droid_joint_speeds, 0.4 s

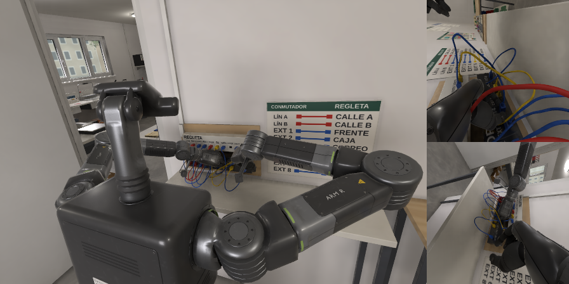R joints 112 54 -90 132 64 -61 5, 455 -126 1051, 61 -21 -77, 34 94 1, 9, tips 15 30 124, 16 64 125, 6 44 74, -10 40 66, -21 39 60. L joints 106 37 -115 92 79 -15 -39, 637 89 942, 75 0 -66, 0 100 0, 8, tips 15 -30 124, 15 -63 126, 6 -43 74, -10 -40 66, -21 -39 61. Torso joints 246. Base. Camera -258 -326 1456, 84 40 -36, 39 -91 -10

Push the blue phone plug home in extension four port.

[0.00, 0.00, 0.00, 0.00, 0.00, 0.00, 0.00, 0.91, 0.000, 0.000, 0.000, 0.000, 0.000, 0.000, 0.000, 0.000, 0.000, 0.000, 0.000, 0.000, 0.000, 0.000, 0.000, -0.02, -0.01, 0.00, -0.01, -0.01, 0.01, 0.00, 0.91, -0.001, -0.004, -0.001, 0.000, 0.000, 0.000, 0.000, 0.000, 0.000, 0.000, 0.000, 0.000, -0.001, 0.000, -0.003, 0.000, 0.000, 0.000, 0.000]
